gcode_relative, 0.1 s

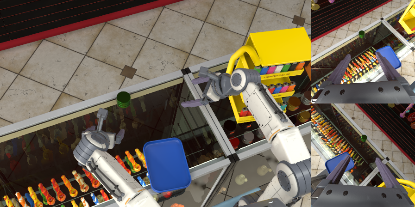R 682 -119 309, 48 34 -81, 68 -73 10, 80. L 662 174 286, 51 -35 -78, -51 -86 6, 80. Camera 121 335 1449, 43 -25 -87, -39 -92 7

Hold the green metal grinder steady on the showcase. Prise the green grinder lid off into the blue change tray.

T1 G91 G1 X14.2 Y9.1 Z-16.5 A0.8 B0.0 C0.1 S80.0
T2 G91 G1 X14.2 Y-7.7 Z-17.5 A-0.9 B-1.6 C-0.7 S80.0
